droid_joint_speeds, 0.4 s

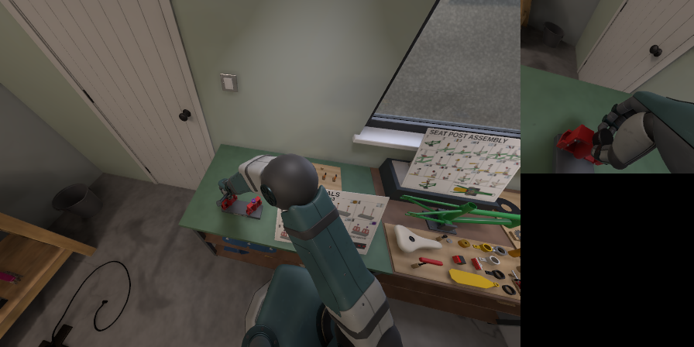R joints -61 45 102 -2 1, 337 534 126, -2 -1 -100, 49 87 -2, 19, tips 15 28 124, 23 62 124, 6 63 123. Torso joints 713. Base. Head 25 52. Camera 6 202 859, 56 26 -79, 42 -91 0

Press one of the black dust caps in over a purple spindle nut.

[0.00, -0.08, 0.04, 0.04, 0.00, 0.96, 0.000, 0.000, 0.000, 0.000, 0.000, 0.000, 0.000, 0.000, 0.000, 0.000, 0.000, 0.000, 0.000, 0.00, 0.00]
